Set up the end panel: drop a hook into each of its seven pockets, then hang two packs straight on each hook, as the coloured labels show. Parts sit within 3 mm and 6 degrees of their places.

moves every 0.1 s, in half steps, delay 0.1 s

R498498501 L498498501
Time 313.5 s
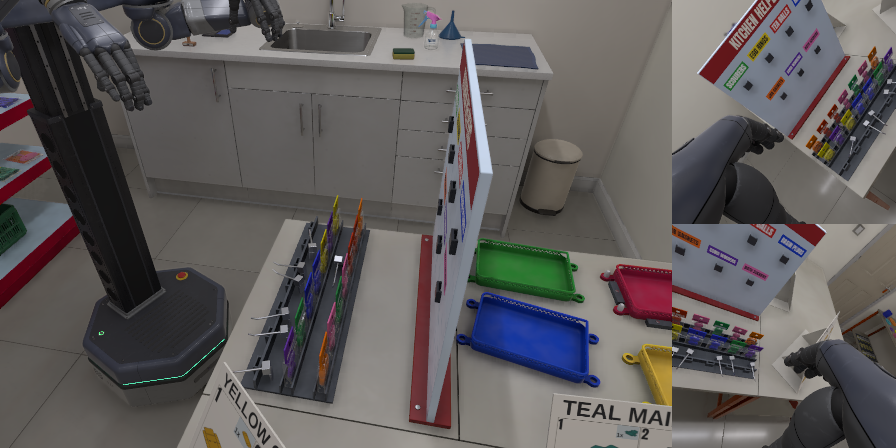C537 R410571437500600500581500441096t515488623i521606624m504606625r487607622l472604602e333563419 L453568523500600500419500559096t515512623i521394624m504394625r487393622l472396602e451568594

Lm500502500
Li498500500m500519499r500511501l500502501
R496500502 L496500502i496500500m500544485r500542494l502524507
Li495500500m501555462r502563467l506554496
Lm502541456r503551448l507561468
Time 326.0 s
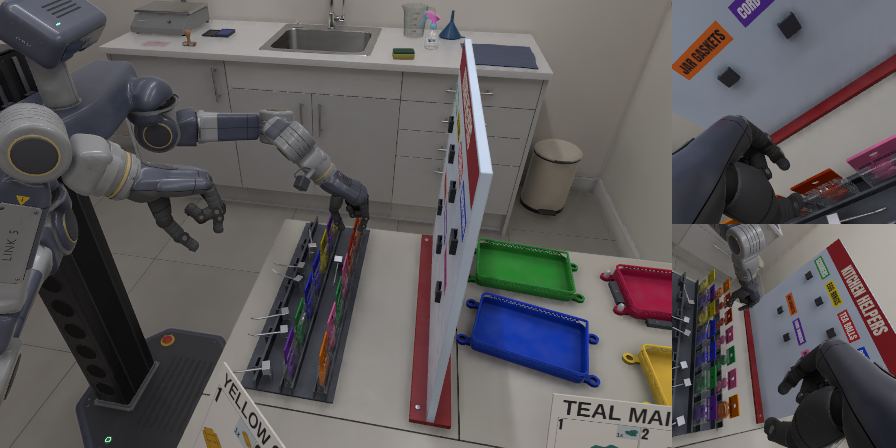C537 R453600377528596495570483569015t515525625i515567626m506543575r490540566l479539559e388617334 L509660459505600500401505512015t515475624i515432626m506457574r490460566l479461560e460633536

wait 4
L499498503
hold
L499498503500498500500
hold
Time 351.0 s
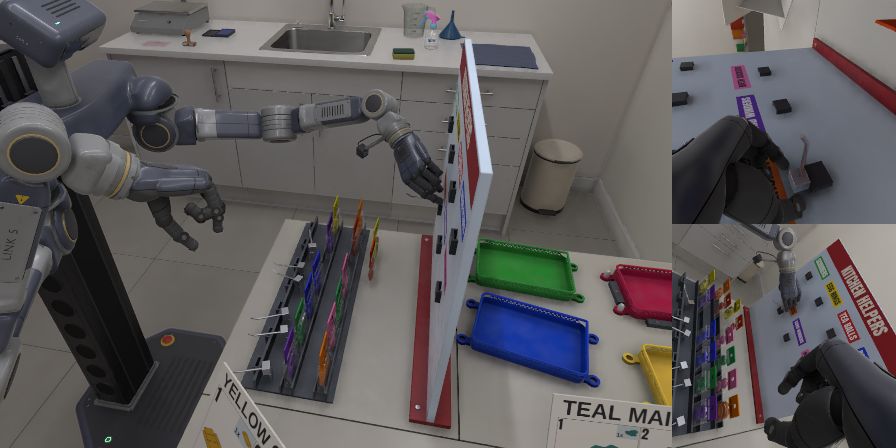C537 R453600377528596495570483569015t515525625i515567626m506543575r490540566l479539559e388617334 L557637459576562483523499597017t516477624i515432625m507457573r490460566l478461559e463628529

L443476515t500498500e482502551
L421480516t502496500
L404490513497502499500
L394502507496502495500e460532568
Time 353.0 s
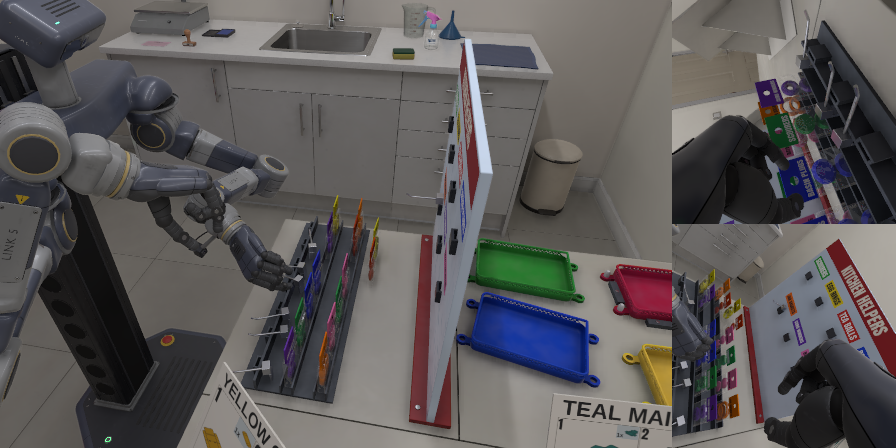C537 R453600377528596495570483569015t515525625i515567626m506543575r490540566l479539559e388617334 L472669423583555509489500599016t515475624i515432625m507457573r490460566l478461559e454660514

L483548479
L503534496
L506518504
hold
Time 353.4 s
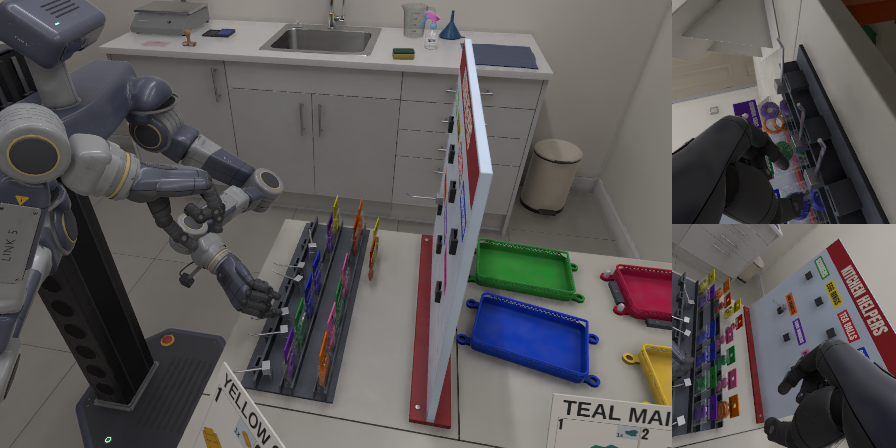C537 R453600377528596495570483569015t515525625i515567626m506543575r490540566l479539559e388617334 L468680417583554512485501599016t515475624i515432625m507457573r490460566l478461559e451665507

hold
hold
L505508502500498500500
L510518502
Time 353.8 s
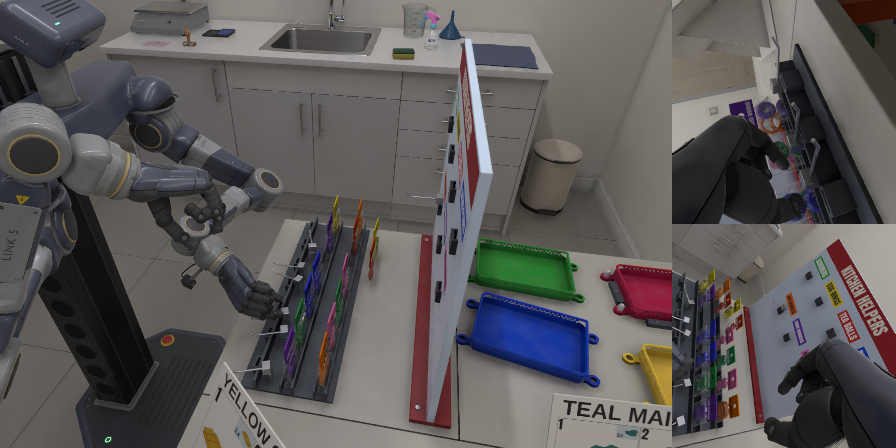C537 R453600377528596495570483569015t515525625i515567626m506543575r490540566l479539559e388617334 L468681417583554512485501599016t515475624i515432625m507457573r490460566l478461559e451665508

L511522504500498500500
L508518503
L504510503
hold
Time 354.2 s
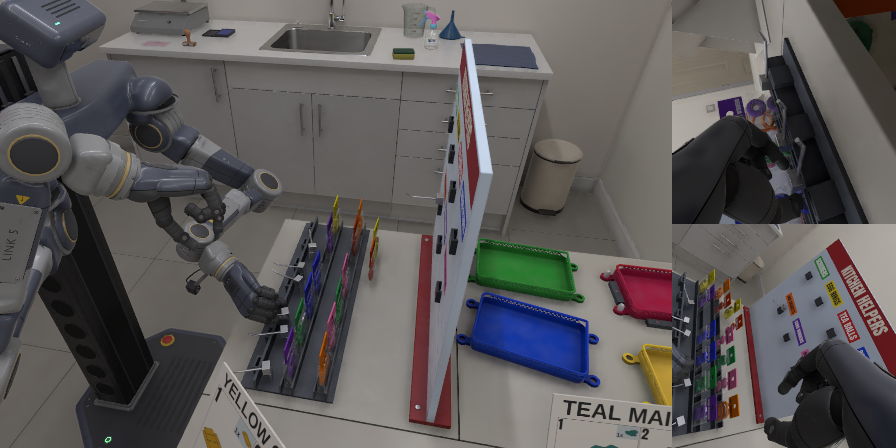C537 R453600377528596495570483569015t515525625i515567626m506543575r490540566l479539559e388617334 L471685417583554514483501599016t515475624i515432625m507457573r490460566l478461559e450667509

L499500503
hold
Lt500496500i500503500
Lt500495500i500504500
Lt500495500i500504500
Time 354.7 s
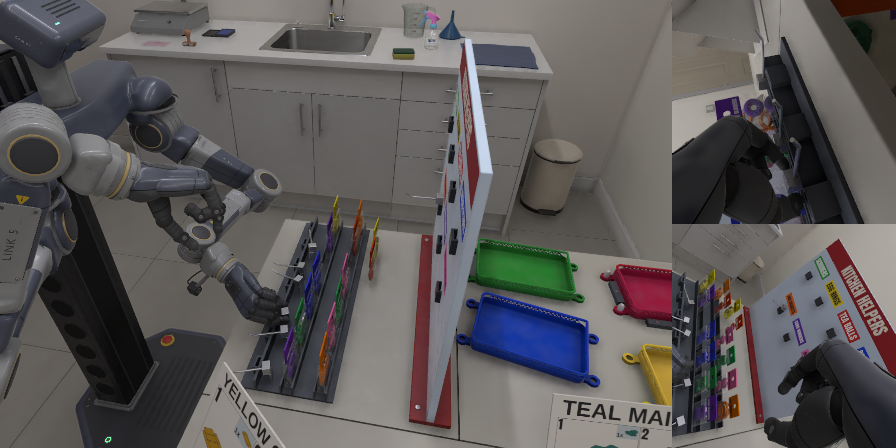C537 R453600377528596495570483569015t515525625i515567626m506543575r490540566l479539559e388617334 L471686417583554513484501599015t515474624i515432625m507457573r490460566l478461559e449667509

L498498501t500495500i500504500
Lt500496500i500504500
Lt500498499
Lt501492497i501509497m500499499r500500498l501500499
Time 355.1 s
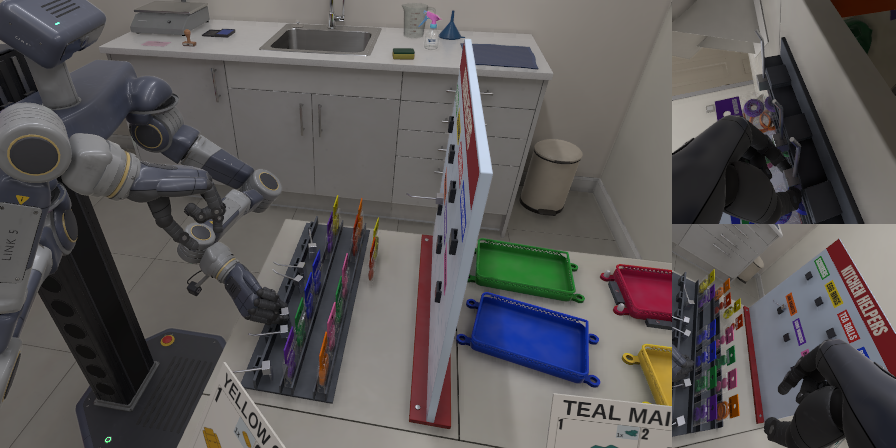C537 R453600377528596495570483569015t515525625i515567626m506543575r490540566l479539559e388617334 L471686417583554513484501599007t515469625i515436626m507457574r490460566l478461559e449667509

Lt502486495i503515495m500500497r500500497l501499497
L499496503t502484495i503515494
L499482503i503515495m500500497r500500497l501500497
L497464504t501484495i502515495m500500497r500500497l500500498
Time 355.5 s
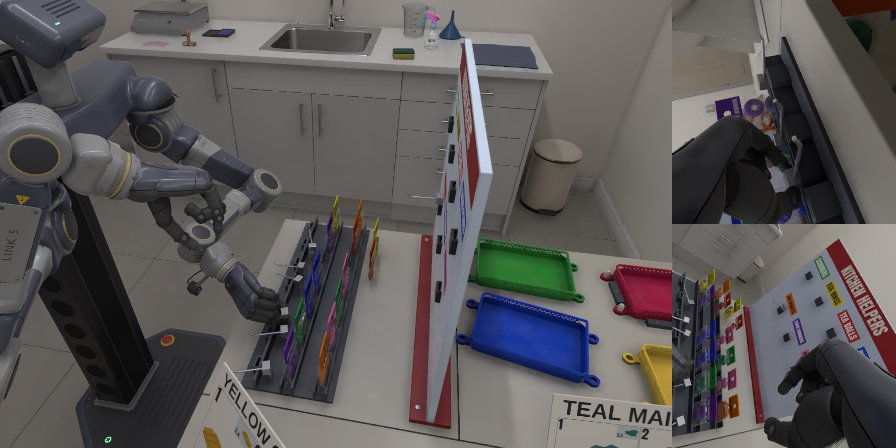C537 R453600377528596495570483569015t515525625i515567626m506543575r490540566l479539559e388617334 L471685417583554514483501599005t515468624i516438625m507457571r490460563l479460556e450667509

L497448504m500500497l500500498e518476491
L500436509500502500500m500500497r500500497l500500498
L507422523500506500500
L514412538500510500500t502485495m500500497r500499497l500499498
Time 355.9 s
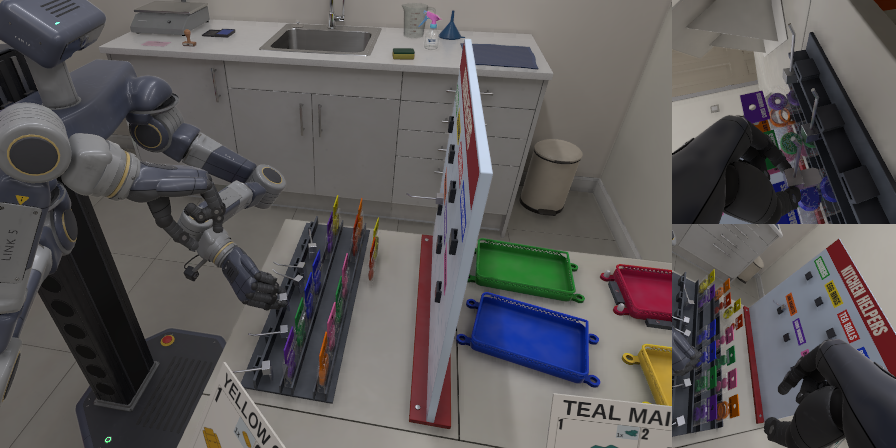C537 R453600377528596495570483569015t515525625i515567626m506543575r490540566l479539559e388617334 L471673419583554512485501599005t515468624i516438625m507456567r491460560l479460554e453663508

L529410541500512500500
L545412538500512500500m500500497l500499498e525452546
L555414531500510500500m500499498r499499499e524448544
L561416528500508500500
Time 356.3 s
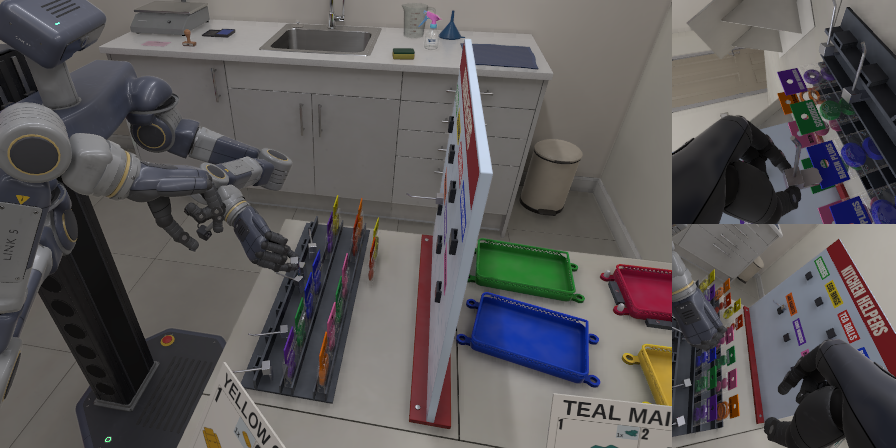C537 R453600377528596495570483569015t515525625i515567626m506543575r490540566l479539559e388617334 L479654426584554505494501600005t515467624i516438625m507456564r491459557l478459552e457654516

L563418529499508498500
L563420529499510498500r500499499l500499499
L565420528500510500500
L565420528500510500500
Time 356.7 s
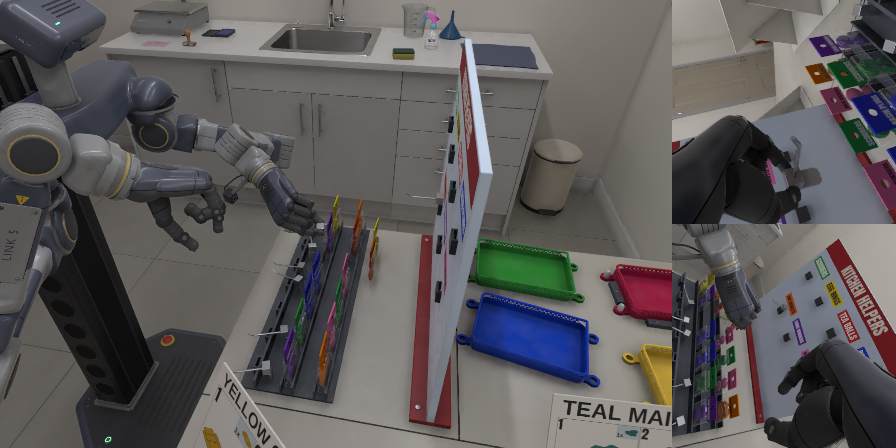C537 R453600377528596495570483569015t515525625i515567626m506543575r490540566l479539559e388617334 L491638431584554500500501600006t515467624i516438625m507456563r490458557l478459551e461644524

L565420528499510498500
L563420529499508498500
L563420529502508499500e507448514
L564420527502510499500
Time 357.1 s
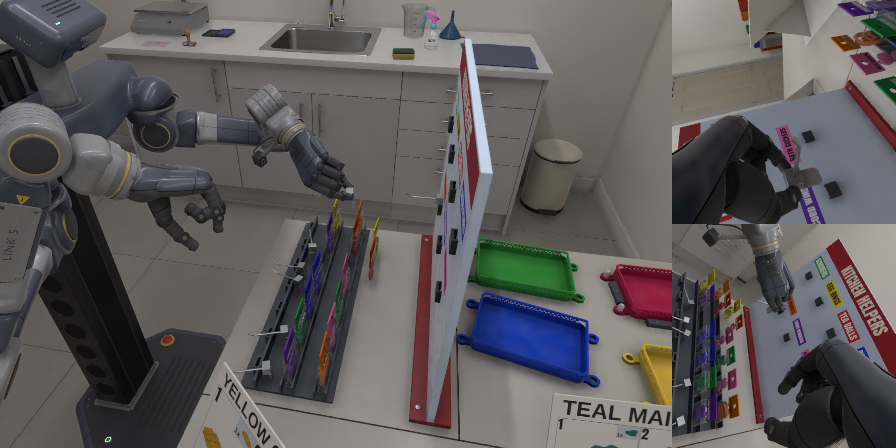C537 R453600377528596495570483569015t515525625i515567626m506543575r490540566l479539559e388617334 L506621437584554494507501600006t515467624i516438625m507456563r490458556l478458550e462635529

L566420526499510498500
L570424524499508498500
L575430521499508498500
L579434517500508500500
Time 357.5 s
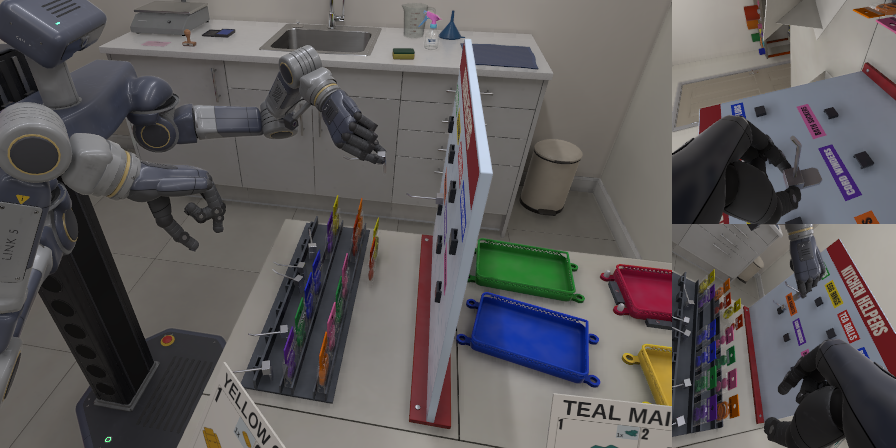C537 R453600377528596495570483569015t515525625i515567626m506543575r490540566l479539559e388617334 L521604442584553488514500599006t515467624i516438625m507456563r490458556l478458550e464623528

L582440513500506500500
L581448512499506498500
L572464507
L561480502501502497500
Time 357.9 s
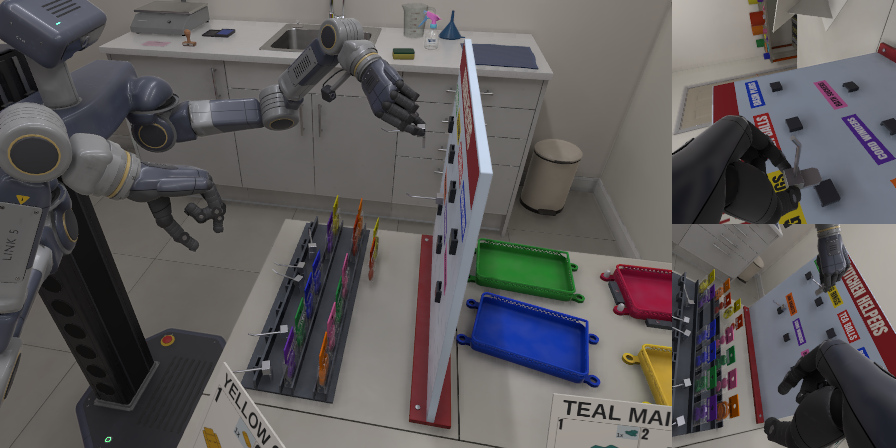C537 R453600377528596494570483569015t515525625i515567626m506543575r490540566l479539559e388617334 L541590445583553483520501598006t515467624i516438625m507456563r490458556l478458550e465612519

L547492497
L533498495
L517500498
hold
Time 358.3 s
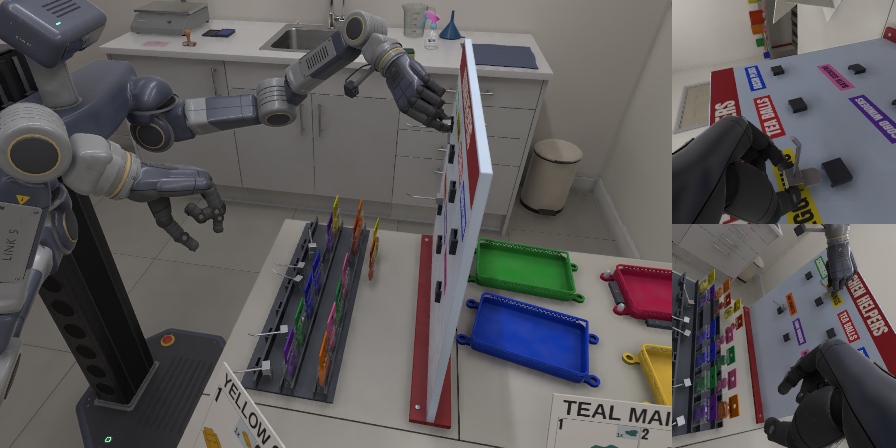C537 R453600377528596495570483569015t515525625i515567626m506543575r490540566l479539559e388617334 L551588443583553482521500598006t515467624i516438625m507456563r490458556l478458550e465605511

hold
hold
hold
hold
L505504502496500502500t503487497i502513496r500499500
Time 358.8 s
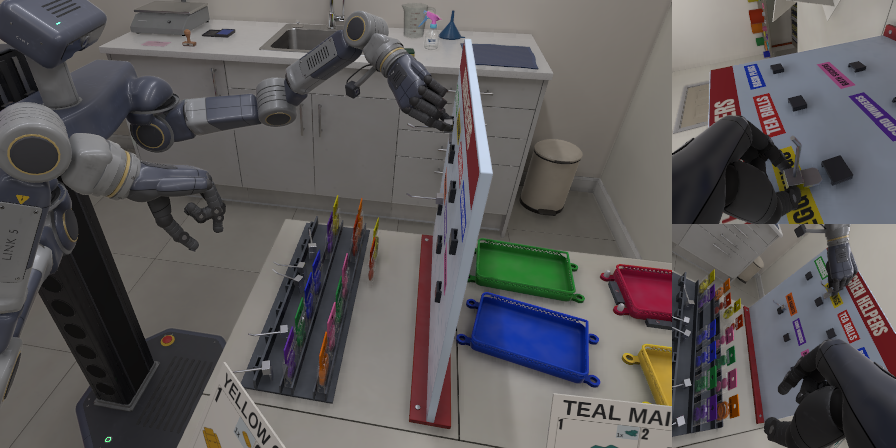C537 R453600377528596495570483569015t515525625i515567626m506543575r490540566l479539559e388617334 L551588443583553483521500598006t515467624i516438625m507456563r490458556l478458550e465605510

L513510500494500501500t502489497i501511496
L510516502t502490498i501510497
L504516503498500501500t501491497i501509497
L501518502500500504500
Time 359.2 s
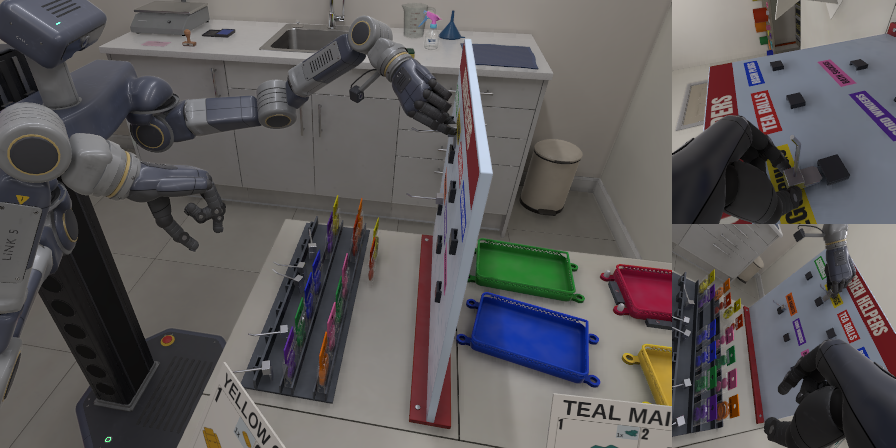C537 R453600377528596495570483569015t515525625i515567626m506543575r490540566l479539559e388617334 L553591443583553481521502598006t516468624i515438625m507456563r490457556l478458550e465606509

L498520501501500506500t500492498i501508498
L499520503502500508500
L501516502502500508500
L501508502501500506500
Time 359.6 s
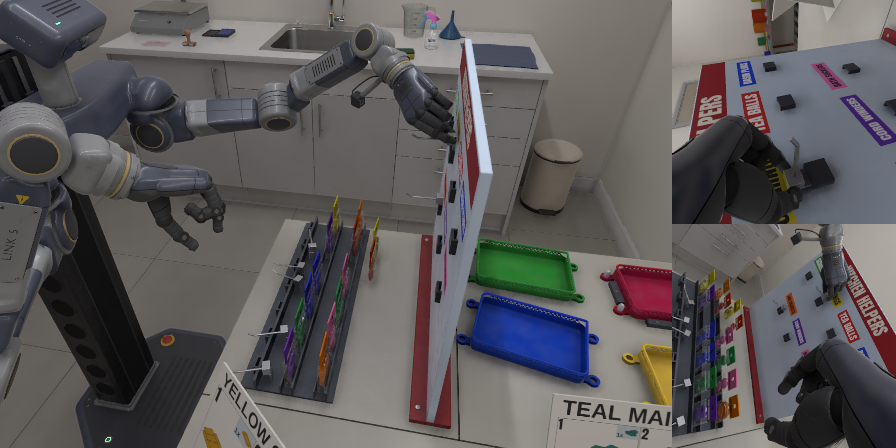C537 R453600377528596495570483569015t515525625i515567626m506543575r490540566l479539559e388617334 L554595443580557482520503598006t516468624i515438625m507456563r490457556l478458550e465608509

hold
Lt501493498i501508498
hold
Lt500495498i501506498
Lt500498500i500502500
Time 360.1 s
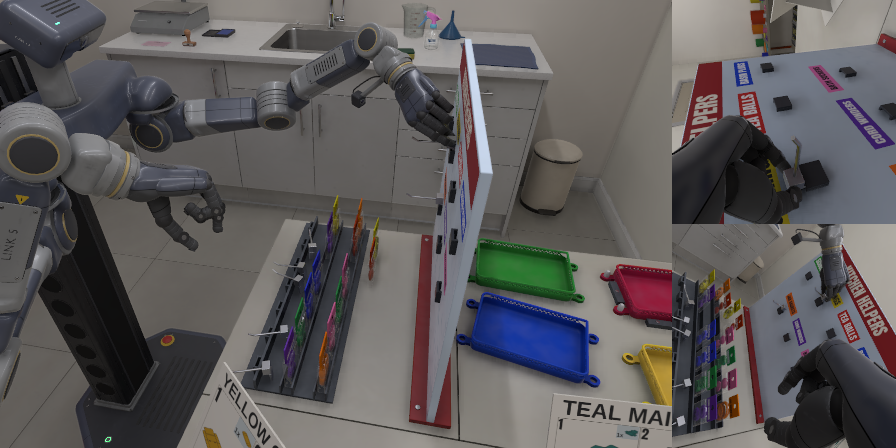C537 R453600377528596495570483569015t515525625i515567626m506543575r490540566l479539559e388617334 L554596443579559482520503598007t516468624i515438625m507456563r490457556l478458550e465607508

L499502503t500501500i500499500
Lt500502500i500498500
Lt500503500i500496500
Lt500504500i500496500
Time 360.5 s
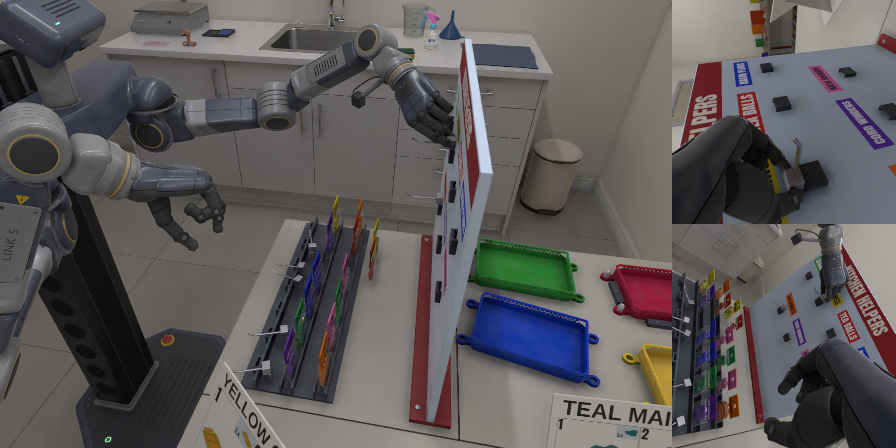C537 R453600377528596495570483569015t515525625i515567626m506543575r490540566l479539559e388617334 L554596443579559482520503598009t516470624i515436625m507456563r490457556l478458550e465607508

Li500496500
Lt500504500i500496500
L496498502
L485490505i499498500
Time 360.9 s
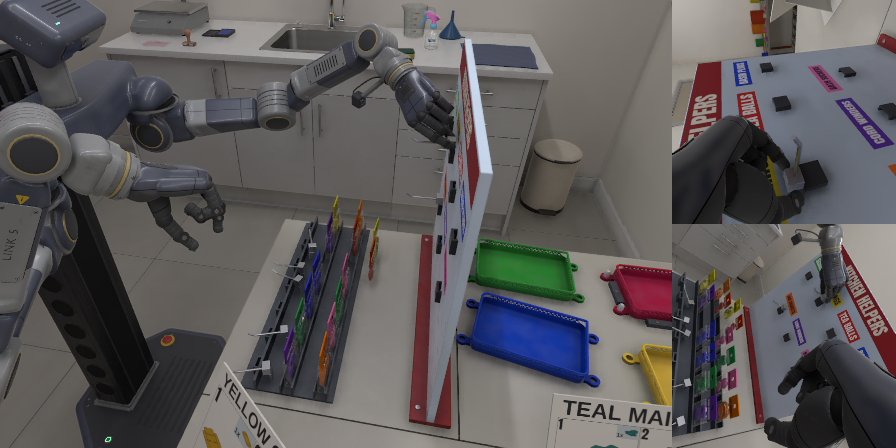C537 R453600377528596495570483569015t515525625i515567626m506543575r490540566l479539559e388617334 L554597443579559482520503598014t517473624i516432625m507456563r490457556l478458550e465607508

L469480509t499500500e500500527
L444476514t499500500i500501500m500501505r500502503l500502504
L424480517m500500506r500503504l500501503
L408494516m499500506r500501505l501502506
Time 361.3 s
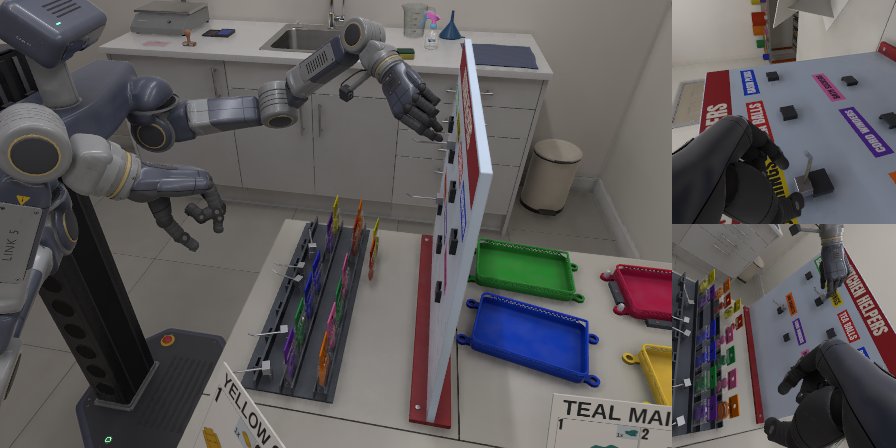C537 R453600377528596495570483569015t515525625i515567626m506543575r490540566l479539559e388617334 L545593445579559482520503598015t516474624i515431625m507456566r490458558l478459552e465608514

L401510511497500499500m499500506r500501503l501501503
L409536491496502495500l500500502
L422562473493502495500r500500502l500500502e492570535
L432574464493502495500m500500502r500500502
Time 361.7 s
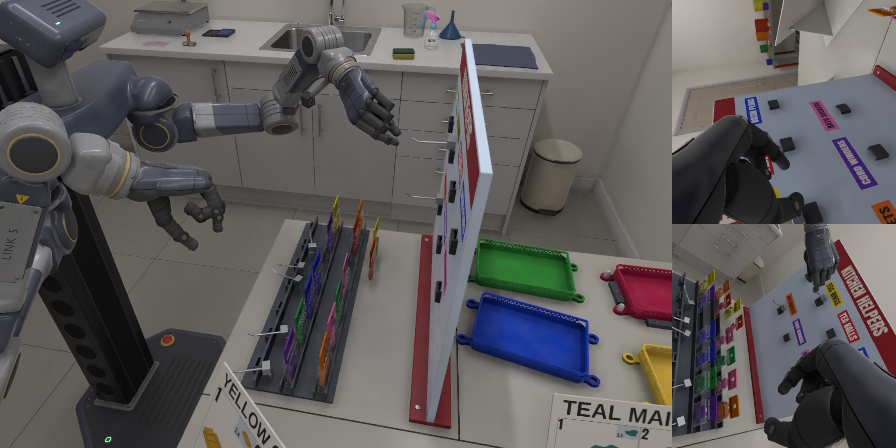C537 R453599377528596495570483569015t515525625i515567626m506543575r490540566l479539559e388617334 L526597444581556480521504598015t515475624i515432625m506457573r490460562l478460556e465619526

L434576461493502495500r500500502
L436576460493500495500r500500502l500500502
L436576460493500495500r500500502
L436576460496498497500r500500502
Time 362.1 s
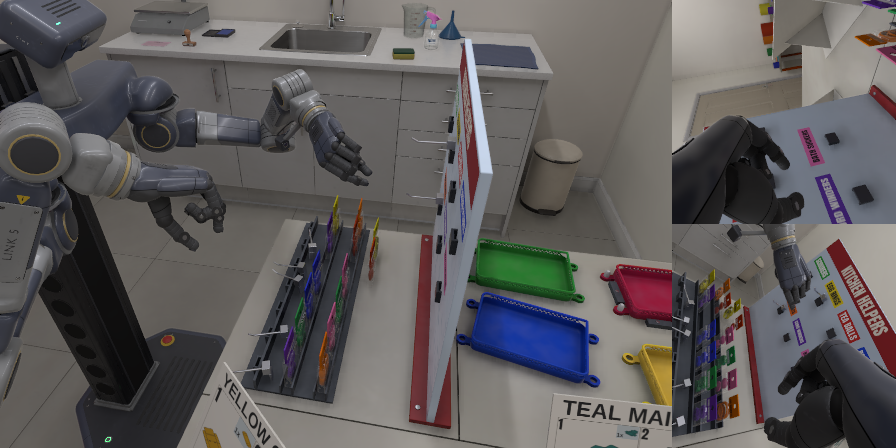C537 R453600377528596495570483569015t515525625i515567626m506543575r490540566l479539559e388617334 L512614435583551477521509597015t515475624i515432625m506457574r490460564l478461559e462634529

L436576460499494498500l501500501
L435574458500490500500
L437574457502488504500
L437574457504486505500
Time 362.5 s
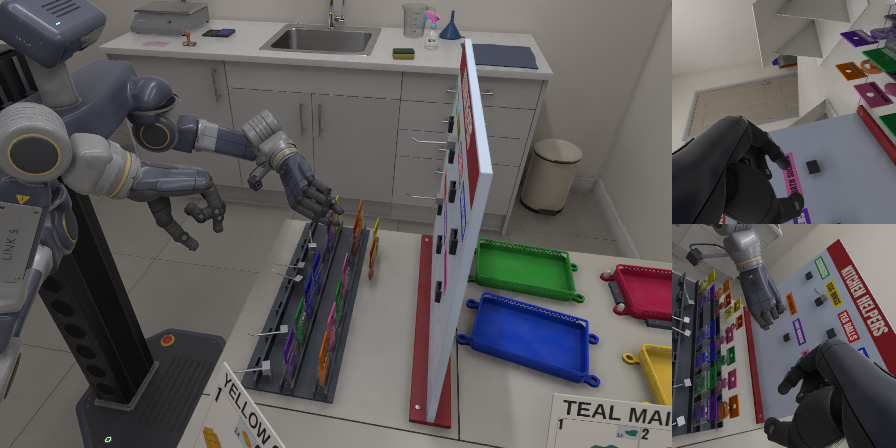C537 R453600377528596495570483569015t515525625i515567626m506543575r490540566l479539559e388617334 L498631426584550481516510598015t515475624i515432625m506457574r490460566l479461560e459647526

L437574457507484505500e495528449
L438574459507482505500e494524443
L438574459507482505500
L440578458507484505500
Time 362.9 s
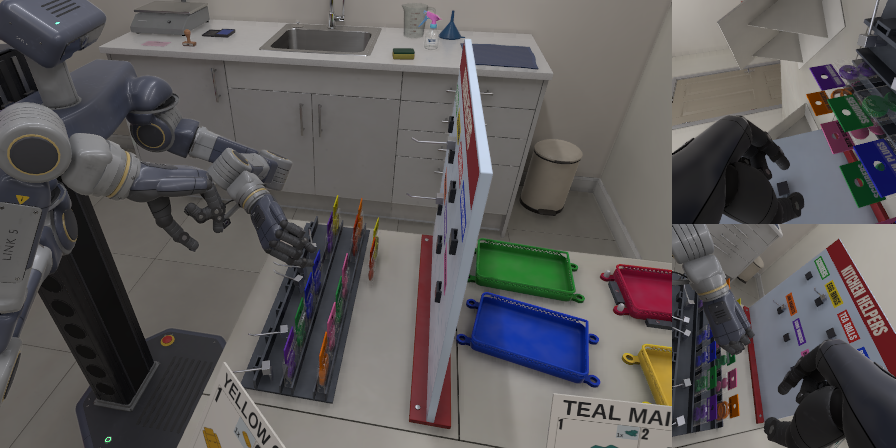C537 R453600377528596495570483569015t515525625i515567626m506543575r490540566l479539559e388617334 L487646418584554493505506600015t515475624i515432625m506457574r490460566l479461560e458654514

L443578461507484505500
L445582465504488505500
L448584467501490502500e474532461
L460580473500492500500
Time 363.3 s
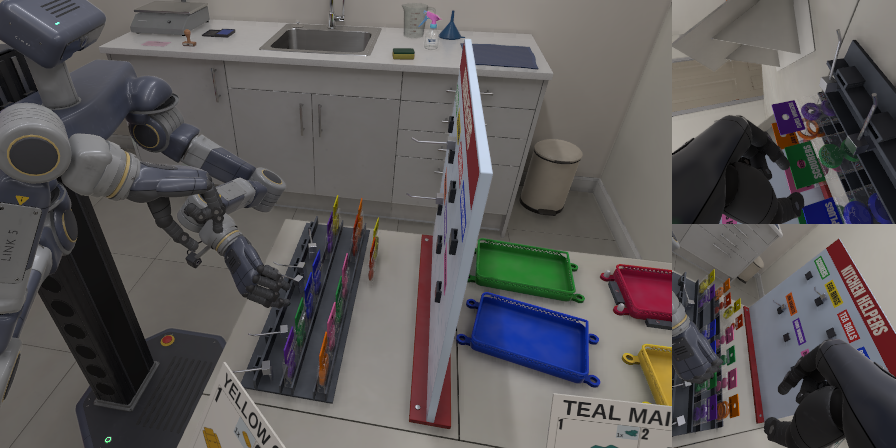C537 R453600377528596495570483569015t515525625i515567626m506543575r490540566l479539559e388617334 L473666408582558505493501600015t515475624i515432625m506457574r490460566l479461560e453661501

L473572482
L492554493
L504536500500500500500
L506516504
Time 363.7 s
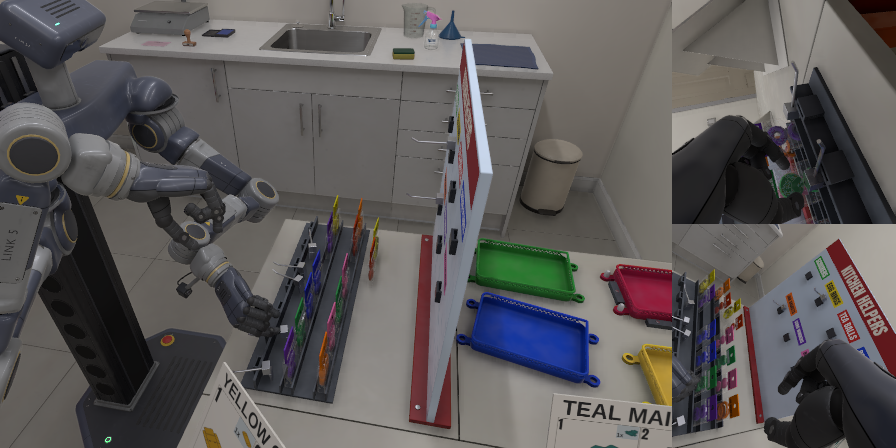C537 R453600377528596495570483569015t515525625i515567626m506543575r490540566l479539559e388617334 L469680405582557508490501599015t515475624i515432625m506457574r490460566l479461560e448667498

L501504502
hold
hold
L504510503
L508520503
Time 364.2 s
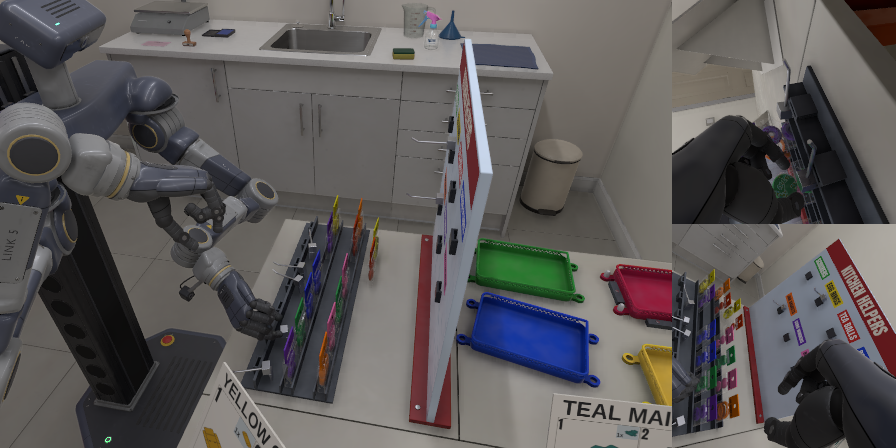C537 R453600377528596495570483569015t515525625i515567626m506543575r490540566l479539559e388617334 L469682405582557508490501599015t515475624i515432625m506457574r490460566l479461560e448668499

L508522503
L506518504
L504510503
hold
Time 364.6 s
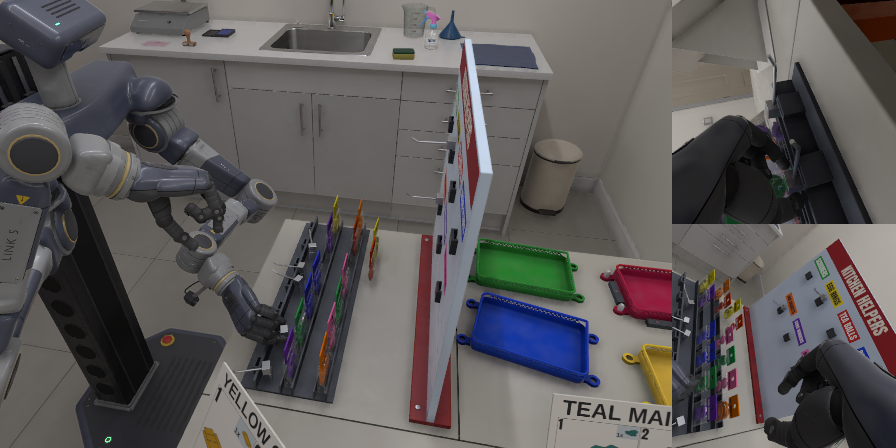C537 R453600377528596495570483569015t515525625i515567626m506543575r490540566l479539559e388617334 L471686405581557508489501599015t515475624i515432625m506457574r490460566l479461560e447670501

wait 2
Lt500496500i500503500
hold
Li500504500
Lt500497500i500504500
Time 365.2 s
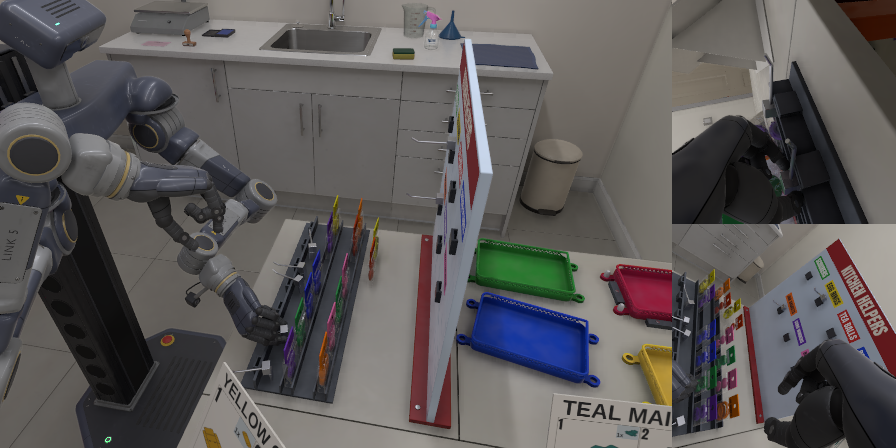C537 R453600377528596495570483569015t515525625i515567626m506543575r490540566l479539559e388617334 L471687405581557508490501599013t516473624i516433625m506457574r490460566l479461560e447670501

Lt500497500
Lt499497500i500504500
Lt500499500i500502500
Lt500493498i501508498m500500498r500500498l500500498
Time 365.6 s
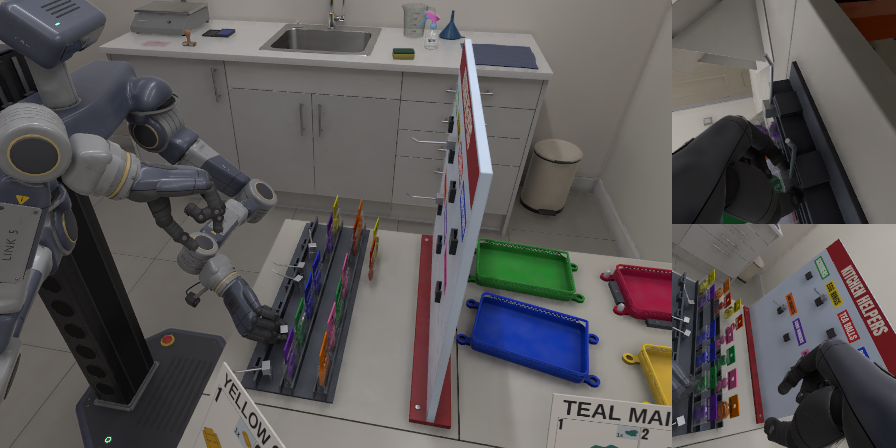C537 R453600377528596495570483569015t515525625i515567626m506543575r490540566l479539559e388617334 L471687405581557508490501599008t515469624i516436625m506457574r490460566l479461560e447670501

Lt501486495i502514495m500500497r500500497
Lt501484494i502515494m500500497l500500497
L498490501t501484495i502516494m500500497r500500497
L498474501m500500497r500500497l501500498
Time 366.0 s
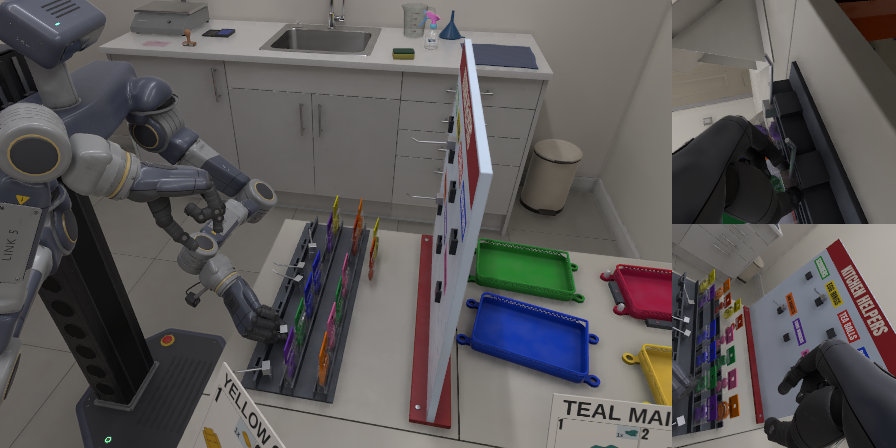C537 R453600377528596495570483569015t515525625i515567626m506543575r490540566l479539559e388617334 L471687405581557508490501599005t515468624i515439625m506456571r490460563l479460557e447670501

L497456504m500500497r500500497l501499498e515478490
L499442507m500500497r500500497l501499498
L504430522500504500500
L509422542500510500500t502484495m500500497r500499497l500500498
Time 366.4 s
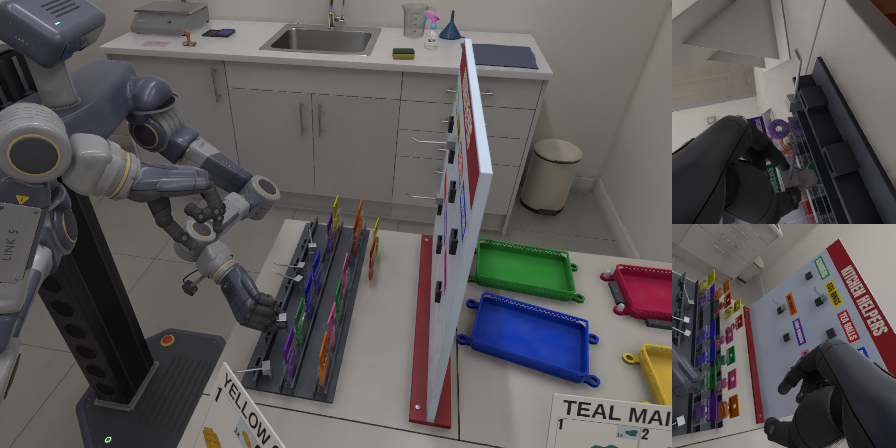C537 R453600377528596495570483569015t515525625i515567626m506543575r490540566l479539559e388617334 L471678406582557508490501599006t515468624i515439625m506456568r490460560l479460555e449666499

L514416556499512498500
L518414560501514497500m500500497l500500498e526466554
L532416556501514497500e527460556
L550422549501514497500m500499498r499499499l500499498e522462558
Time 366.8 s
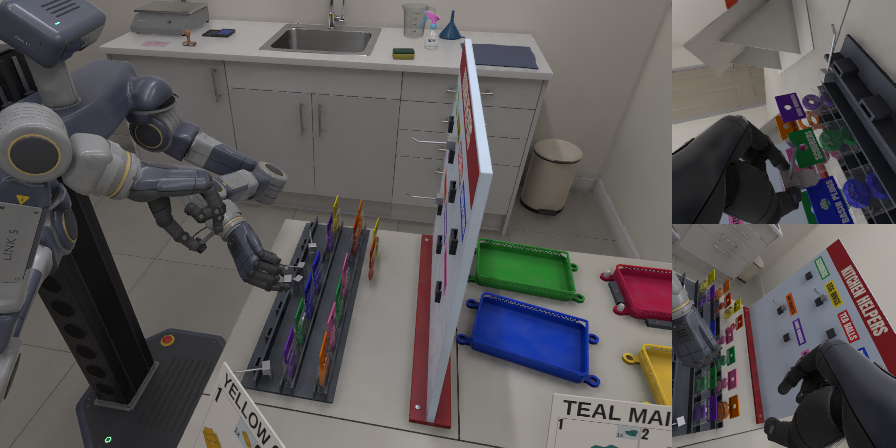C537 R453600377528596495570483569015t515525625i515567626m506543575r490540566l479539559e388617334 L474661416582557501499501600006t516468624i515439625m506456565r491459558l479460553e454660509

L568434540501512497500e516464555
L584448530501510497500e511466546
L595460521499508498500r500499499e509470536
L598468514499506498500e509472527
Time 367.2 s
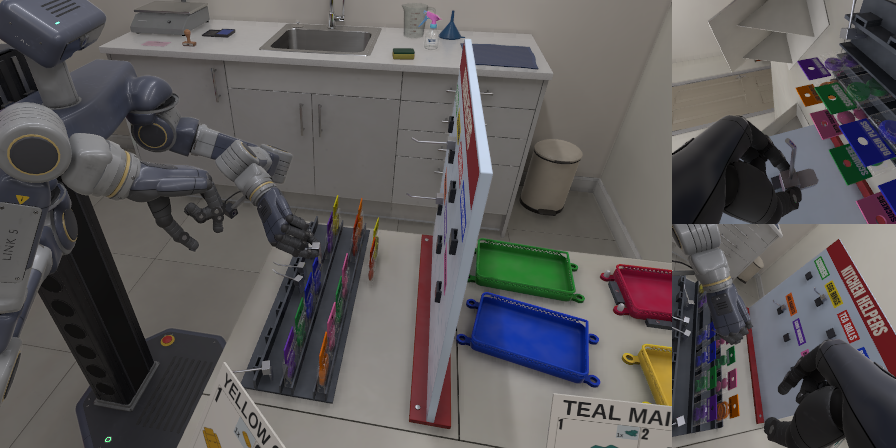C537 R453600377528596495570483569015t515525625i515567626m506543575r490540566l479539559e388617334 L491645424583555493509500600006t516468624i515439625m506455563r490458557l478459551e458652520

L599470512499506498500
L601472511499508498500
L602472513499508498500
L600470514499508498500
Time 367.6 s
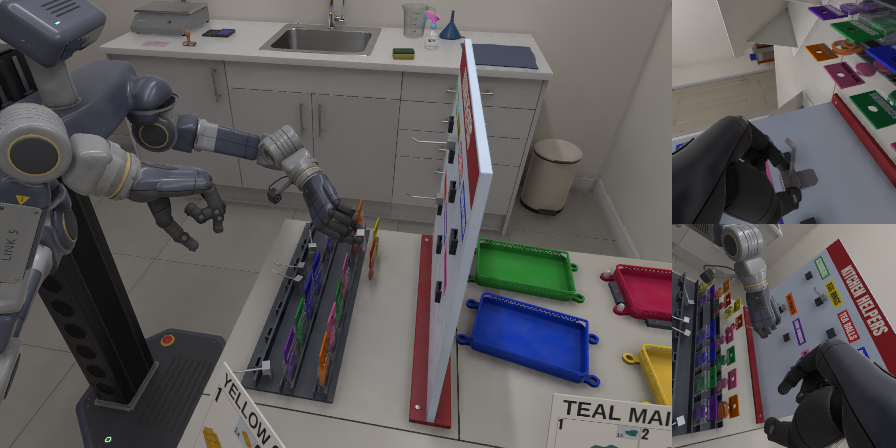C537 R453600377528596495570483569015t515525625i515567626m506543575r490540566l479539559e388617334 L514639426583554488514500599006t516468624i515439625m506455563r490457556l478459551e460646524

L596472511499506498500
L594474510501506497500
L583478506501506497500
L572484501
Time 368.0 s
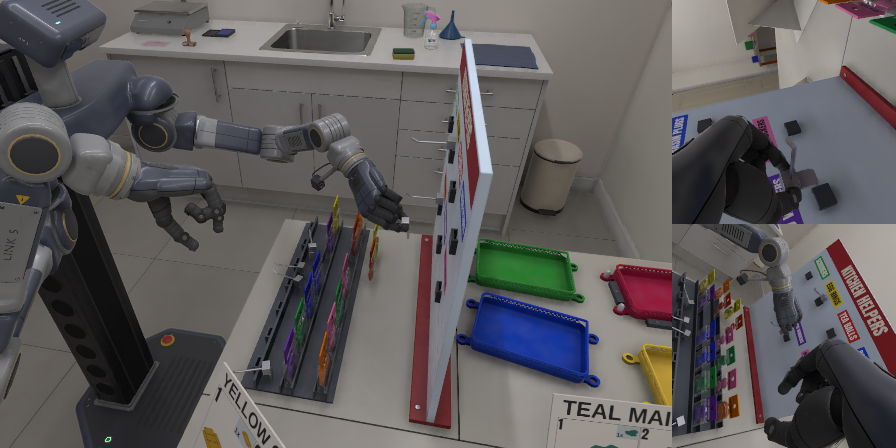C537 R453600377528596495570483569015t515525625i515567626m506543575r490540566l479539559e388617334 L535633428583554484519500598006t516468624i515439625m506455563r490457556l478459551e463638521

L554492496499502498500
L539498494
L523498498
L509498500
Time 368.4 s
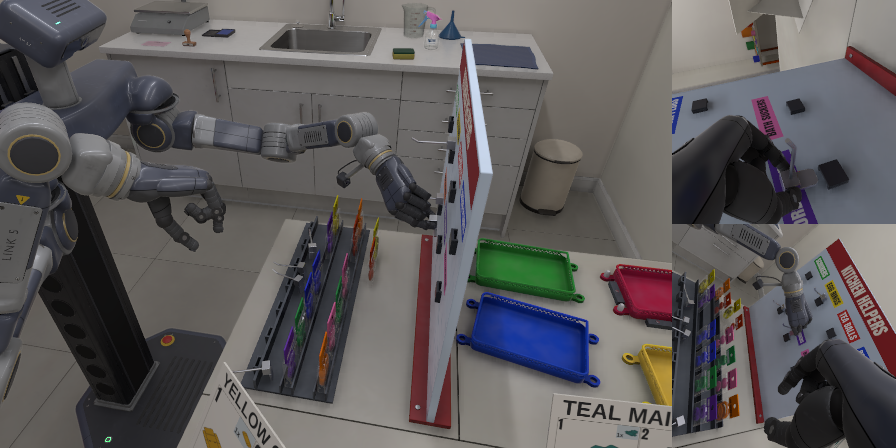C537 R453600377528596495570483569015t515525625i515567626m506543575r490540566l479539559e388617334 L547632427583553483520500598006t516468624i515439625m506455563r490457556l478459551e465634514

L499498503
hold
hold
hold
L506504499t501485496i502514496
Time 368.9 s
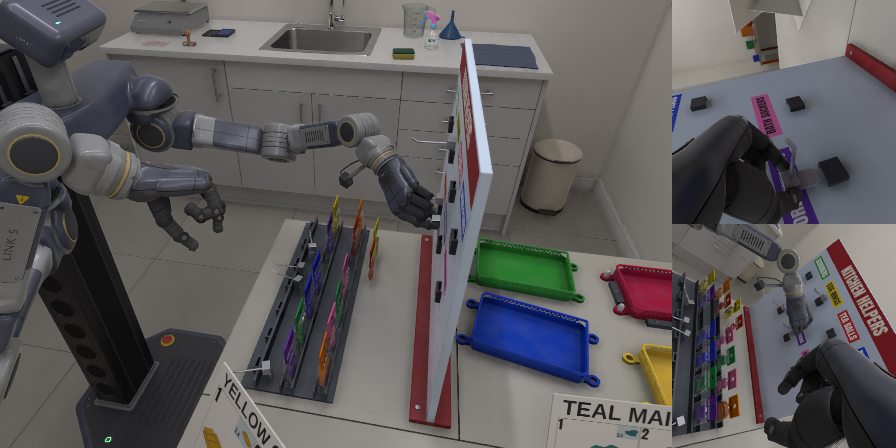C537 R453600377528596495570483569015t515525625i515567626m506543575r490540566l479539559e388617334 L548632427583553483520500598006t516468624i515439625m506455563r490457556l478459551e465633513

L513510498t501487496i502512496
L509514500t501489497i502511497
L503516501t501490497i502510497e500502500
L501518502501500502500t500491497
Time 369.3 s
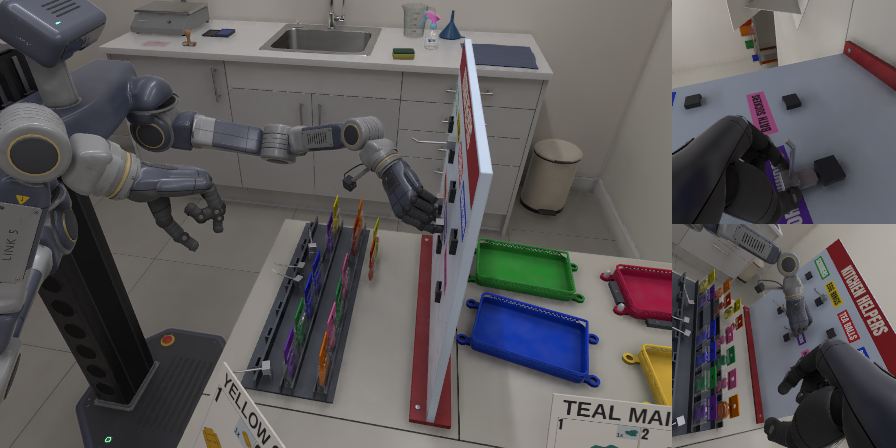C537 R453600377528596495570483569015t515525625i515567626m506543575r490540566l479539559e388617334 L549634426583553483520500598006t516468624i515438625m506455563r490457556l478459551e465634511

L502518504501500506500t500491498i501509498
L501520502501502511500
L499518503503500510500t501492498
Lt501493498i501508497
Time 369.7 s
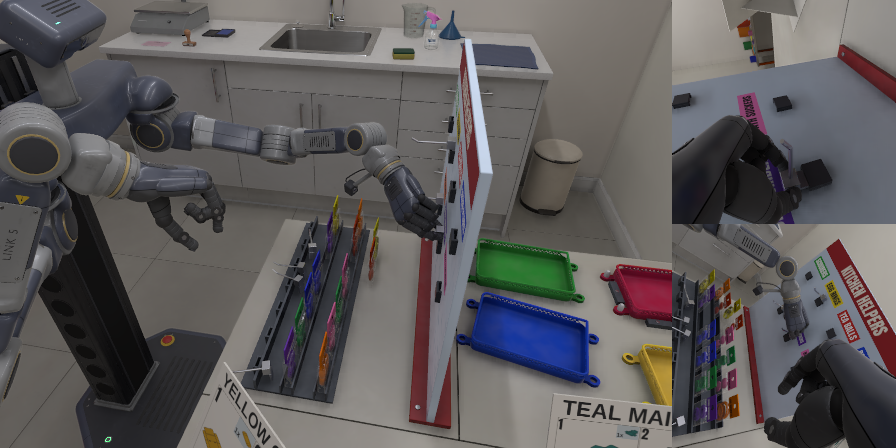C537 R453599377528596495570483569015t515525625i515567626m506543575r490540566l479539559e388617334 L550639426580557483521500598006t515468624i516438626m506455563r490457556l478459551e465634511

L498502501t500495499i500506498m500500501l500500501
Lt500497499i500504499m500500502r500500502l500500502
Lt500495499i501505499m500500503
L499498503m500500502
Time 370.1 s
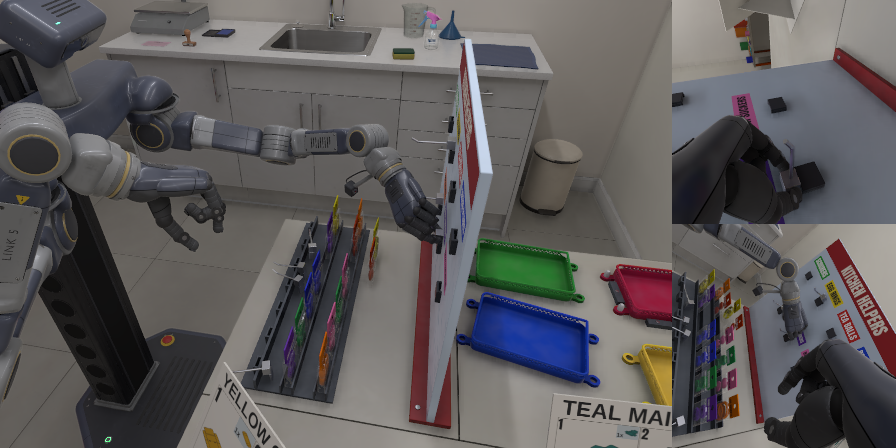C537 R453600377528596495570483569015t515525625i515567626m506543575r490540566l479539559e388617334 L550640426579559484520500598007t516469624i515438625m506455564r490457556l478459552e465633510

Lt500498500i500502500m500500499r500500499l500500499
Lt500501500i500499500
Lt500503500i500498500
Lt500504500i500497500r500500499
